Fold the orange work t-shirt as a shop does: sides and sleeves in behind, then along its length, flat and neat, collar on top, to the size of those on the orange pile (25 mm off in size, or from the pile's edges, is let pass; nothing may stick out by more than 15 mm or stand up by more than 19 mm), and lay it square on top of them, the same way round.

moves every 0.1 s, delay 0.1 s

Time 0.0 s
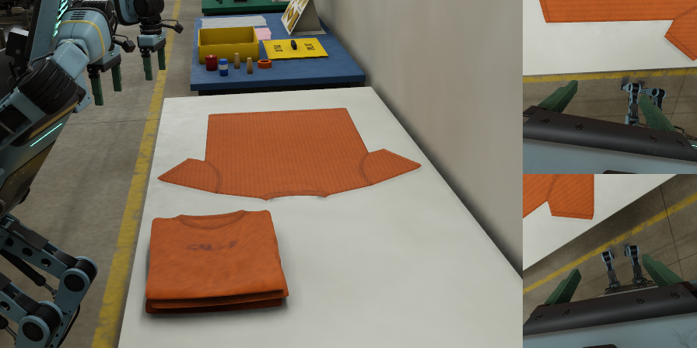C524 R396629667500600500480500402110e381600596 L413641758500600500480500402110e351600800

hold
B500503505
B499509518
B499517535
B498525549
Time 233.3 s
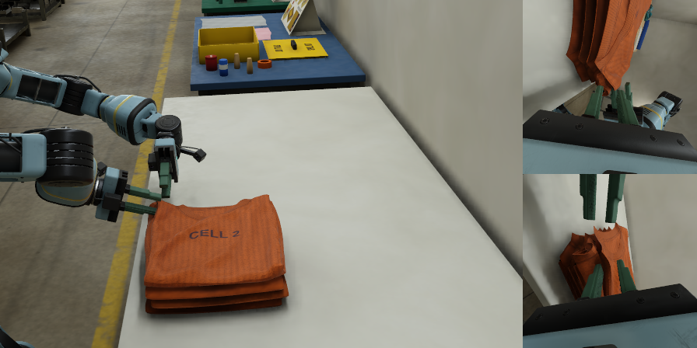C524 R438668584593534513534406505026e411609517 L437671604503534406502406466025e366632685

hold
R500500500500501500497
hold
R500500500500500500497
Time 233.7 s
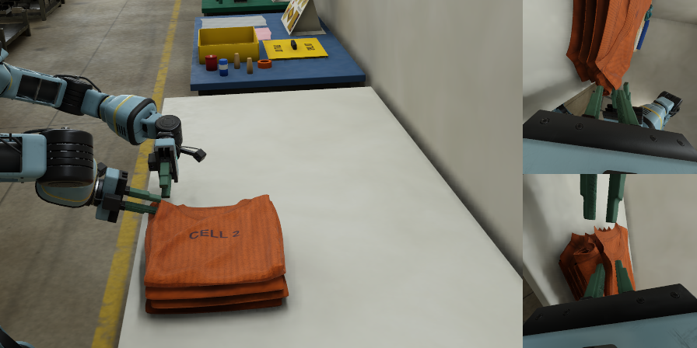C524 R438668584593534512533406504020e411610517 L437671604503534406502406466025e366632685

hold
R500500500500500500497
hold
R500500500500500500497
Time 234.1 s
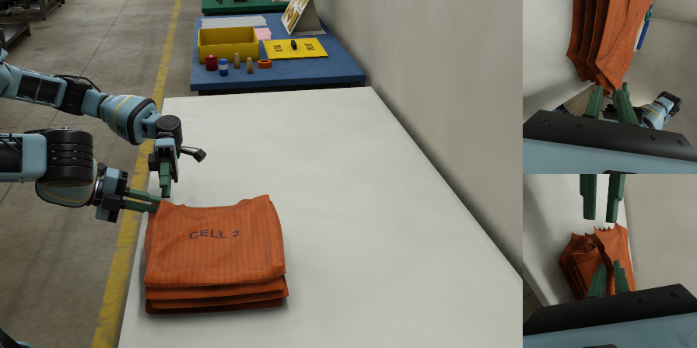C524 R438668584593534512533406504014e411610517 L437671604503534406502406466025e366632685

hold
R500500500500500500497
hold
R500500500500500500497
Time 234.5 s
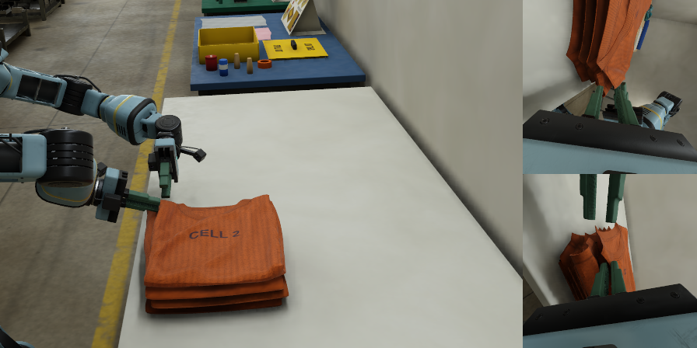C524 R438668584593534512533406504006e411610517 L437671604503534406502406466025e366632685

hold
hold
hold
R501497499
R503494497
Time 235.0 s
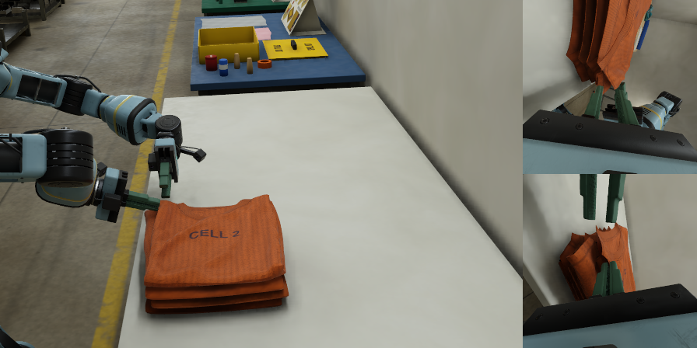C524 R438668584593534512534406504002e411610517 L437671604503534406502406466025e366632685

R504493497
R504494497
R503494497
R503494497
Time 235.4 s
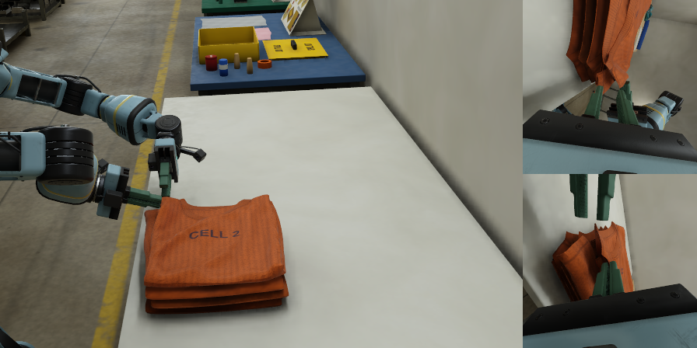C524 R439665583593534512534406504002e412608515 L437671604503534406502406466025e366632685

R504494497
R504493497
R503493497
R503494497
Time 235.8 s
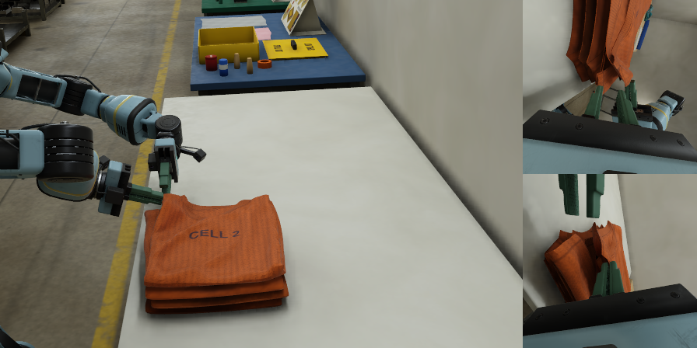C524 R440663582593534512534406504002e412606513 L437671604503534406502406466025e366632685

Re501494499
R501499500
hold
hold
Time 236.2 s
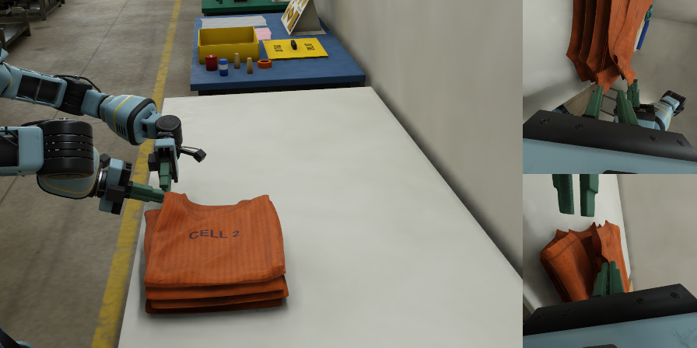C524 R441661581593534512534406504002e413604512 L437671604503534406502406466025e366632685

hold
R501498499 L501501496497499500475
R502497499 L502503492495499500500
R502497499 L501504489494500500500
R502497498 L502503489495500499500
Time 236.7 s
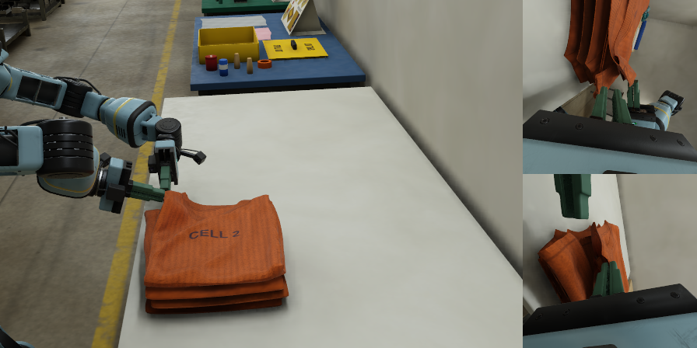C524 R441661581593534512534406504002e413603512 L437671602504531405502405469004e366634684

R502497498 L502503489495500499500
R502497498 L502502489495500500500
R502497499 L501503490496499500500
R502497499 L501503490
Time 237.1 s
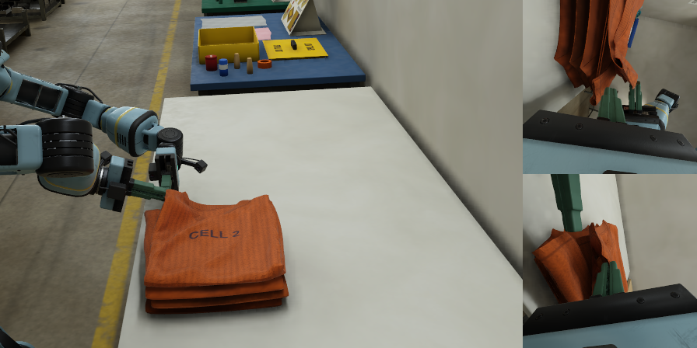C524 R442659580593534512534406504002e413602511 L438673598504524403501403477000e367639680

L501503490500500500500
L502503489
L502504489
L502504491
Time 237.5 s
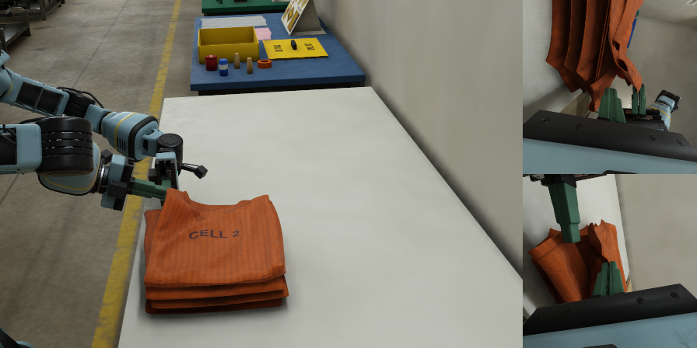C524 R443659580593534512534406504002e413601510 L438674593505522403501402478000e368641678

L501504494
L501504497
L501505500
L500505500
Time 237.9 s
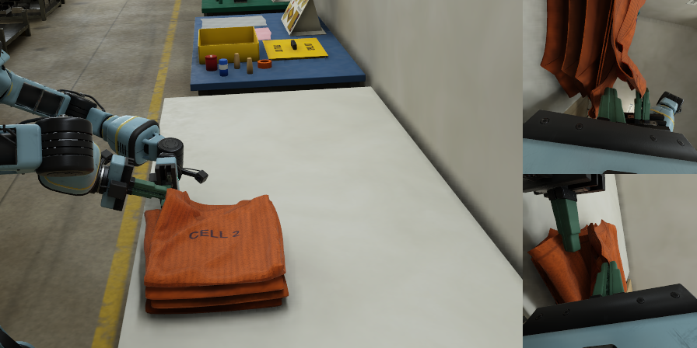C524 R443659580593534512534406504002e413602510 L439676590505522403501403478000e369642676

L500503500e501498500
hold
hold
hold
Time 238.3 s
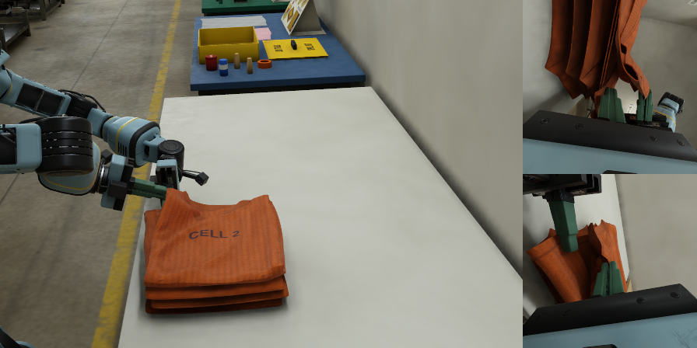C524 R443659580593534512533406504002e413601510 L439677590505522403501402478000e370642676

hold
L502500500
L505500500
L506500499
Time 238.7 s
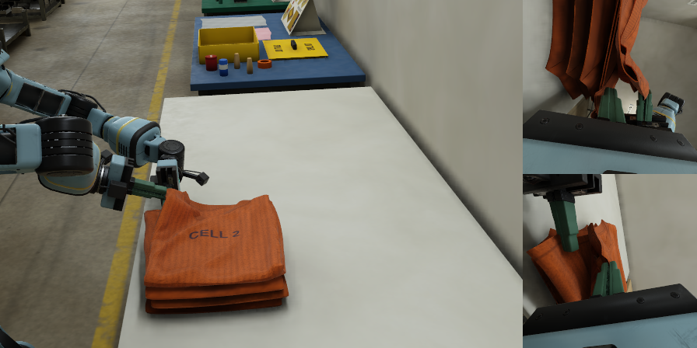C524 R443659580593534512534406504002e413601510 L439677590505522403501403478000e370642676

L506500499
L506500499
L506500500
L506499500
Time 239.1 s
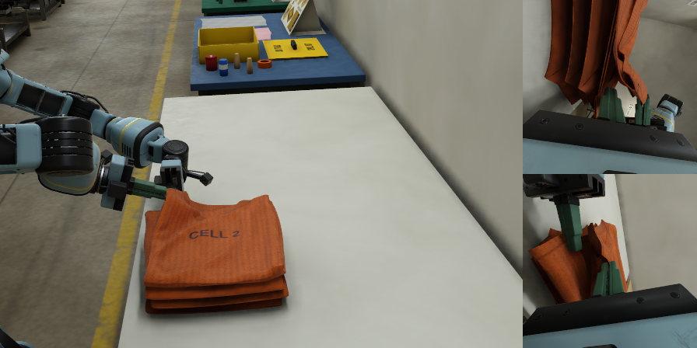C524 R443659580593534512534406504002e413601510 L442677590505522403501403478000e372642674

L506499499
L506500499
L506501499
L504500500
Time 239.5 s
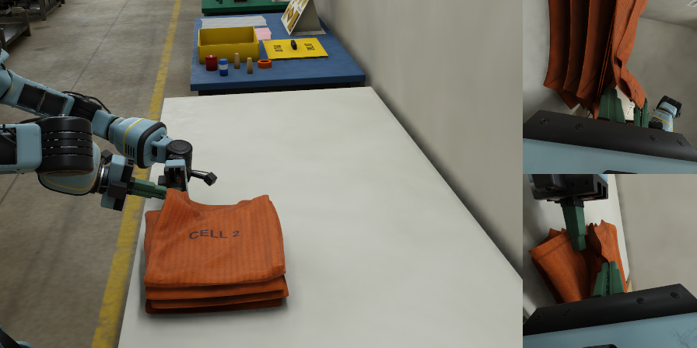C524 R443659580593534512534406504002e413601510 L444677589504522403501403478000e373642672

hold
hold
hold
L498498500
L496496501
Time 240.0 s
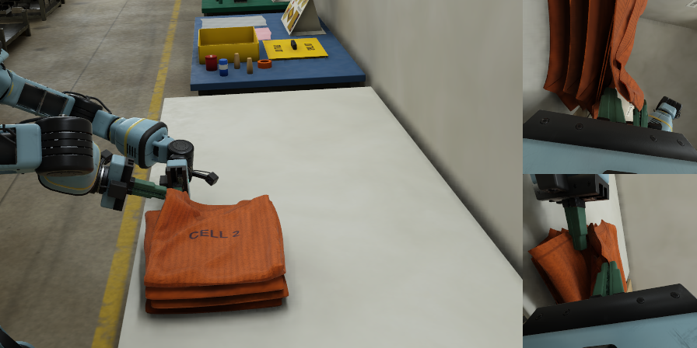C524 R443659580593534512534406504002e413601510 L445677589505522403501403478000e374642671

L494496501
L493498500
L492500500
L492501500
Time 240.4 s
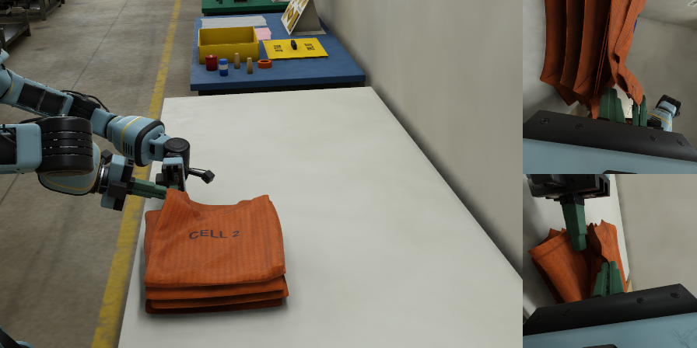C524 R443659580593534512534406504002e413601510 L442675590505522403501403478000e372642673

L494502500
L497503500
L499504500
L500504500
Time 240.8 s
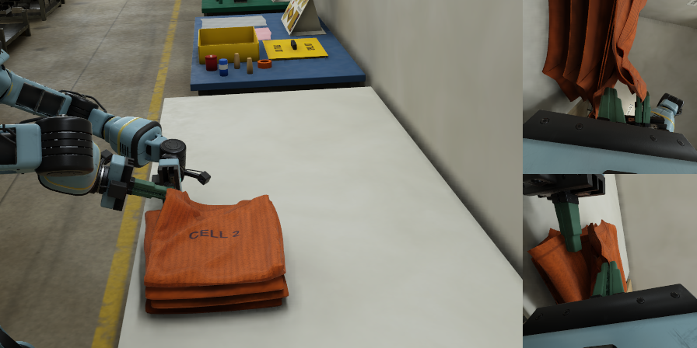C524 R443659580593534512534406504002e413601510 L440676590505522403501403478000e370642675

L502502499
L504501499
L506500500
L506500500
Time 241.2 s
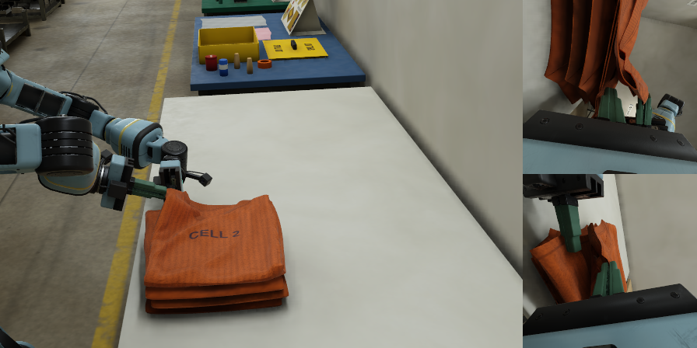C524 R443659580593534512534406504002e413601510 L441677590505522403501403478000e371643674

L506500500
L506500500
L506500500
L506500500
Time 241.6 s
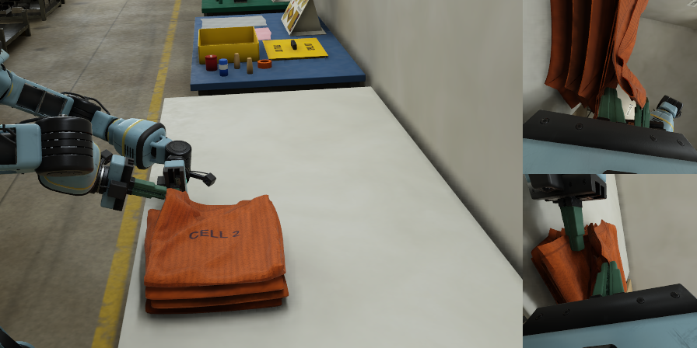C524 R443659580593534512534406504002e413601510 L444677589504522403501402478000e373643672

L506500500
L506500499e506497497
hold
hold
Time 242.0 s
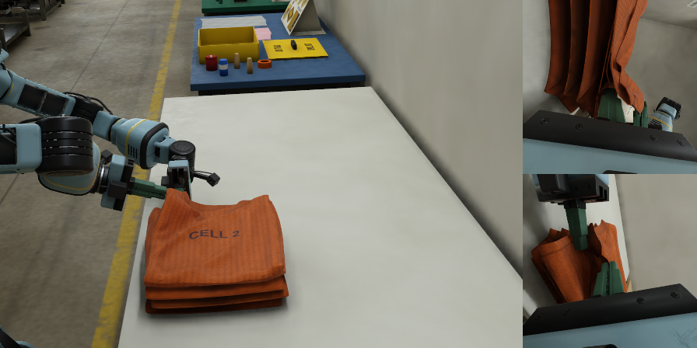C524 R443659580593534512534406504002e413601510 L446677589504522403501403478000e375643670

hold
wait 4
L502500500
L505500500
L506500500
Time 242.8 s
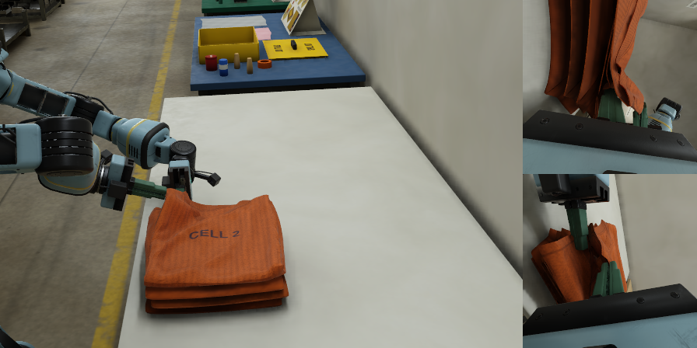C524 R443659580593534512534406504002e413601510 L447677589504522403501403478000e375642670

L506500501
L506500500e502505494
L506500500e502506493
L505501500
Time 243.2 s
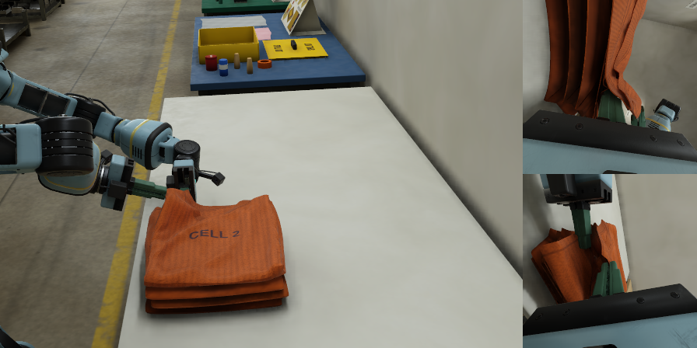C524 R443659580593534512534406504002e413601510 L449677589504522403501403478000e377643668

R500499500 L506499500
L506500500
L506500500
L506501500
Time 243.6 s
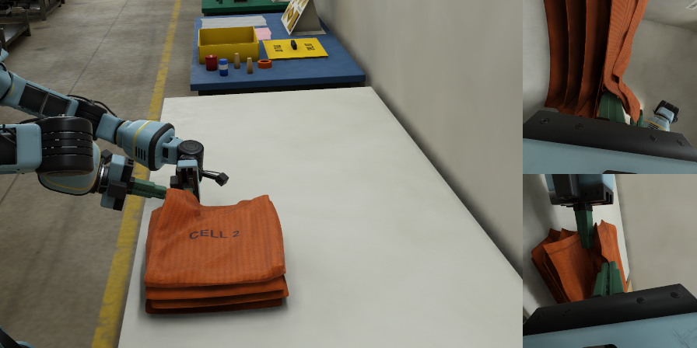C524 R443659580593534512534406504002e413601510 L452677589504522403501403478000e378644666

L505501500
L503500500
hold
hold
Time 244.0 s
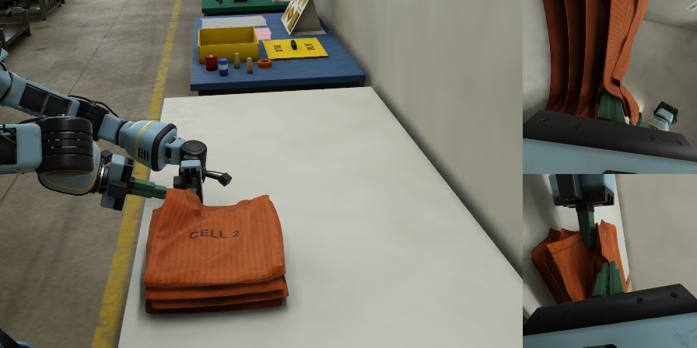C524 R443659580593534512534406504002e413601510 L453677589505522403501403478000e380644664

hold
L499496502
L497493503
L493492503
L489493501
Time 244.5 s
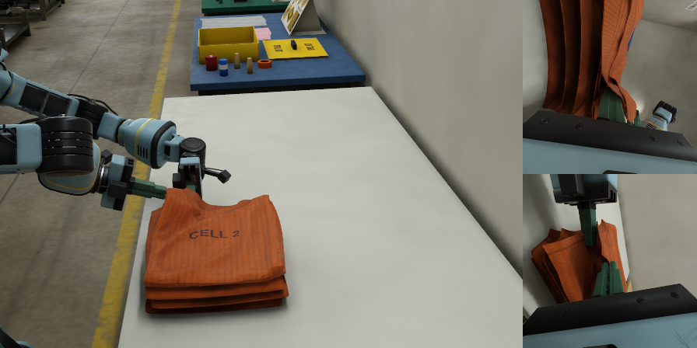C524 R443659580593534512534406504002e413601510 L453675590505522403501403478000e379643665

L487493501
L486493501
L486493501
L486494500
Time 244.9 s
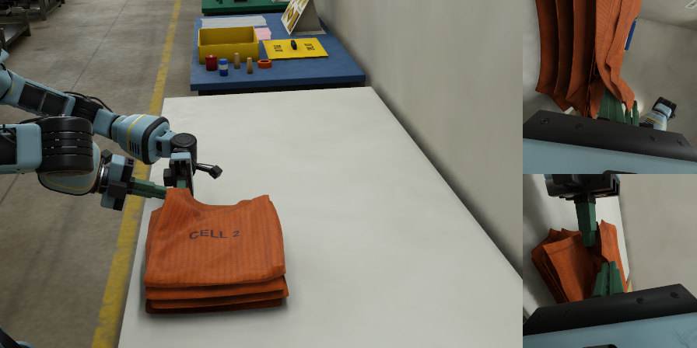C524 R443659580593534512534406504002e413601510 L447672590505523403501403477000e375642671

L485496499
L486496499
L492497499
L497499499
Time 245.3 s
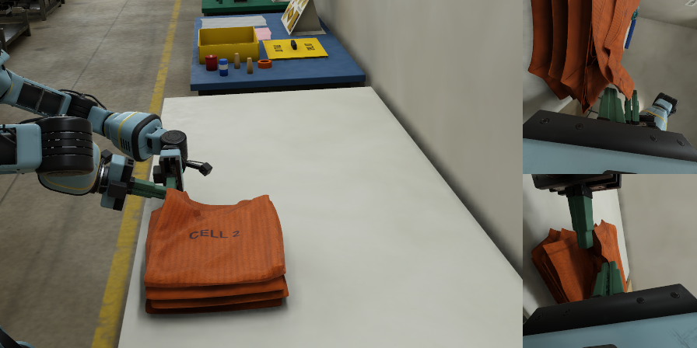C524 R443659580593534512534406504002e413601510 L441670590505522403501403478000e370642675

hold
hold
L497505494
L494509489e500503498
L495510491
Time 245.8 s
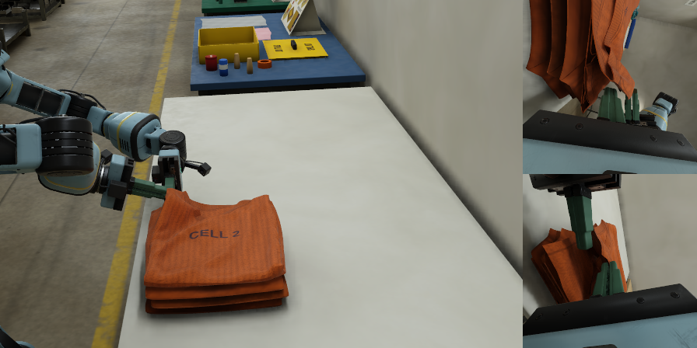C524 R443659580593534512534406504002e413601510 L441671589505522403501403478000e370642675

L499507496
L500507499
L500507499
L500507499
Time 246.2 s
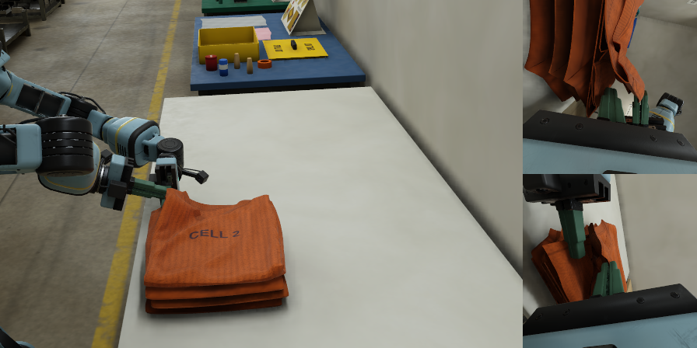C524 R443659580593534512534406504002e413601510 L439675587505522403501402478000e370644674

L500507499
L502504500
L505501500
L507500500
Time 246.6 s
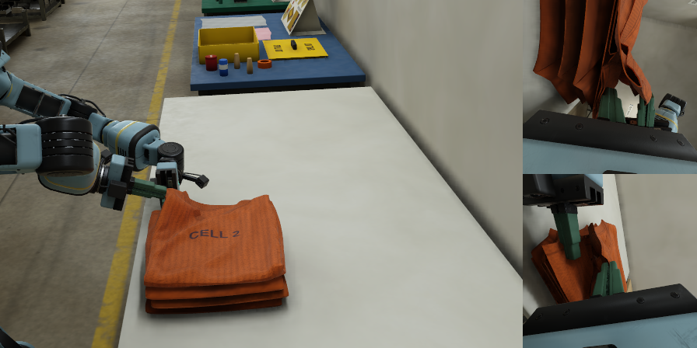C524 R443659580593534512534406504002e413601510 L439677587505522403501403478000e370645673

L506500499
L506500500
L506500500
L507500500
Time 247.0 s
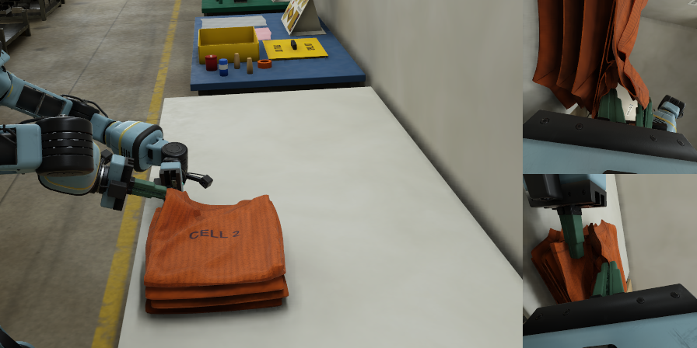C524 R443659580593534512534406504002e413601510 L442677586504522403501403478000e372645671

L506500500
L506500500
L506500500
hold
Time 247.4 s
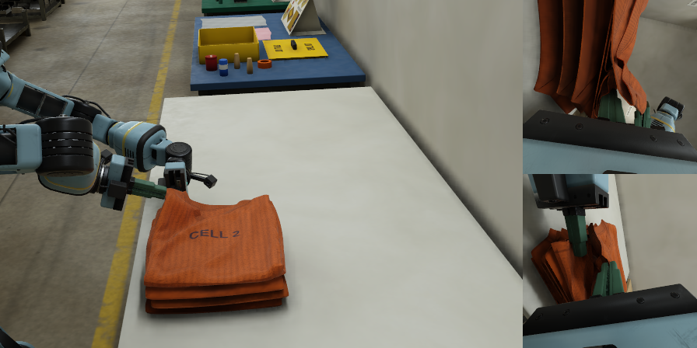C524 R443659580593534512534406504002e413602510 L445677586504522403501403478000e374645670

hold
hold
L501495501
L501489502
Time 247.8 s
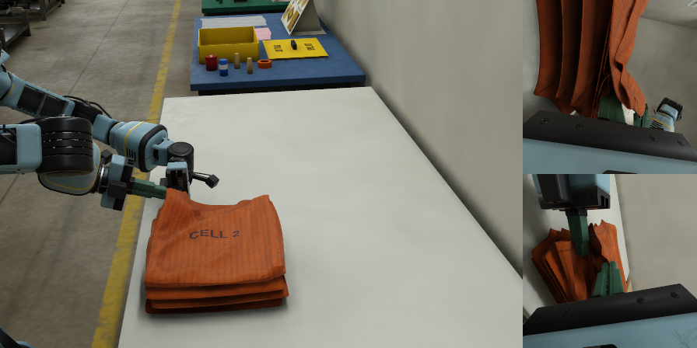C524 R443659580593534512534406504002e413601510 L446677586504522403501403478000e374645669

L499487504
L496489506
L495489507
L494490507e496492510
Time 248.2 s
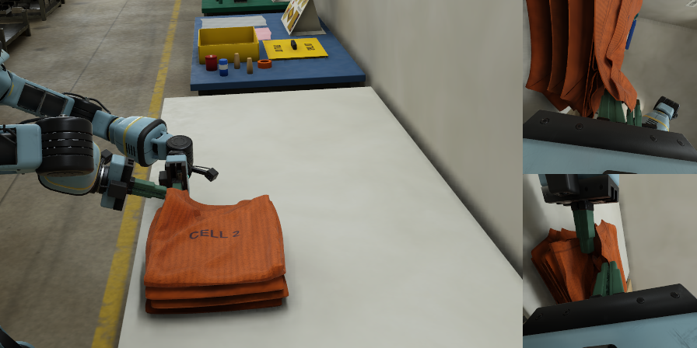C524 R443659580593534512534406504002e413601510 L445672588505523403501403478000e373643672

L490490509
L487491510
L490496507
L496498502
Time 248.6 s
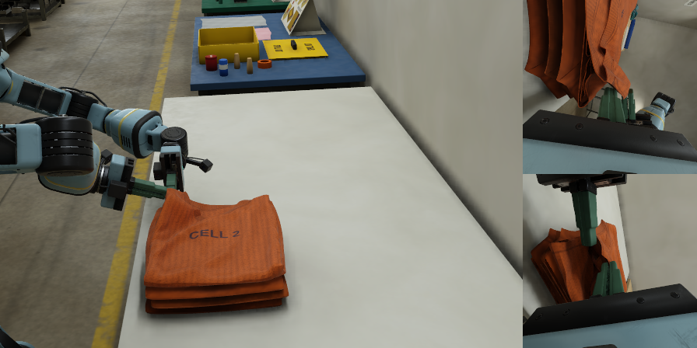C524 R443659580593534512534406504002e413601510 L441668592505523403501403478000e370640677

hold
hold
hold
hold
L501499506
